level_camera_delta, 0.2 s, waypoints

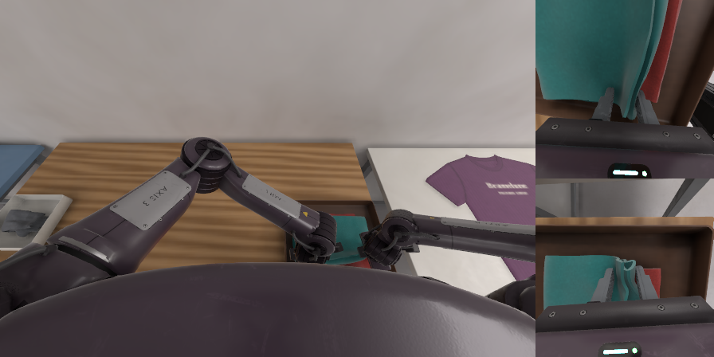R 359 676 121, 33 94 12, 11 9 -99, 32. L 117 676 110, 5 99 11, 6 11 -99, 32. Base. Head 0 57. Camera 715, 0 84 54, 100 0 0

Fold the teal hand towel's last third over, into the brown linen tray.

R499485492492501500500 L499485491497500503500 B500500500
